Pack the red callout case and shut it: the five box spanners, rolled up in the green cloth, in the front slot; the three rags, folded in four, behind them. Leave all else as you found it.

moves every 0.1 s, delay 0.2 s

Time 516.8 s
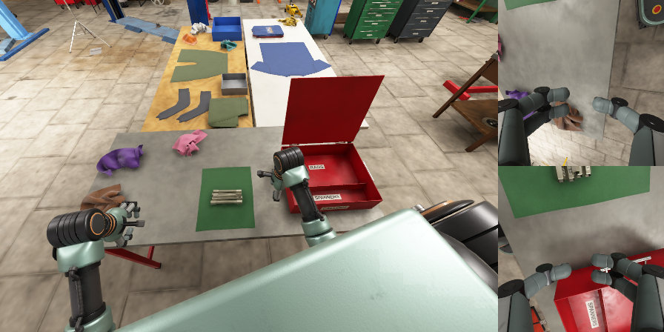C555 R524668339495599513509487599023t500479629i512520631m488520631e553632259 L402653300488593535497535406027t500523630i512478631m488478631e424631211 E480554

B511527448
B509523456
B507518465
B505514474
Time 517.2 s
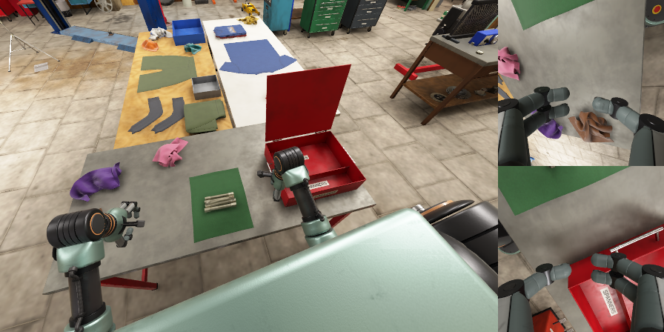C555 R525668339496599513509487599023t500479629i512520631m488520631e554632259 L402653300488593535497535406027t500523630i512478631m488478631e425631210 E480554

B503509483
hold
hold
hold
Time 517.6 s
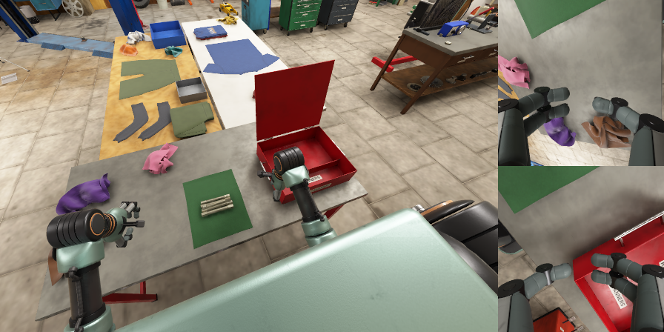C555 R525668339496599513509487599023t500479629i512520631m488520631e555632260 L402653300488593535497535406027t500523630i512478631m488478631e427631208 E480554

hold
hold
hold
hold
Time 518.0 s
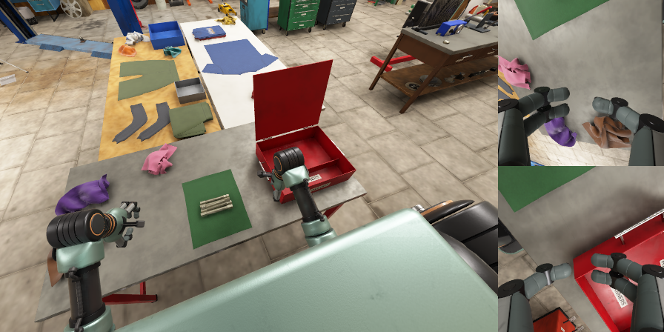C555 R524668339495599513509487599023t500479629i512520631m488520631e554632260 L401653300488593535497535406027t500523630i512478631m488478631e425631209 E480554

hold
hold
E502501
E517507
